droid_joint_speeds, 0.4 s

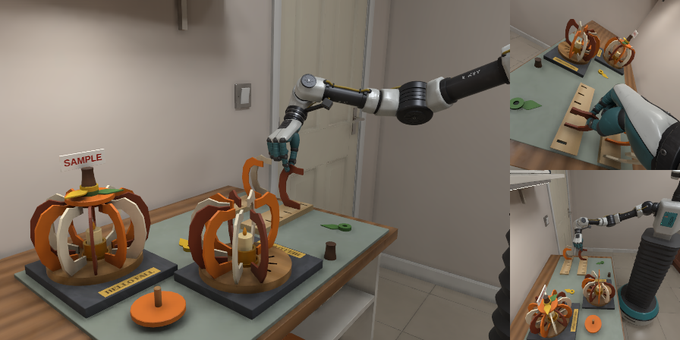R joints 27 59 63 87 -80 -45, 451 -567 142, -2 18 -98, 90 43 6, 0, tips 15 37 125, 16 54 126, 6 43 74, -10 40 66, -22 39 59. Torso joints 449. Base. Camera 929 436 422, -34 -91 -25, -94 35 1

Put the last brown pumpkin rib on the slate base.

[0.00, 0.02, 0.02, 0.01, -0.01, 0.02, 1.00, 0.002, 0.012, -0.005, 0.003, -0.011, -0.003, 0.000, 0.000, -0.007, 0.000, 0.000, -0.008, 0.001, -0.001, -0.008, 0.000, 0.000, 0.000, 0.000]
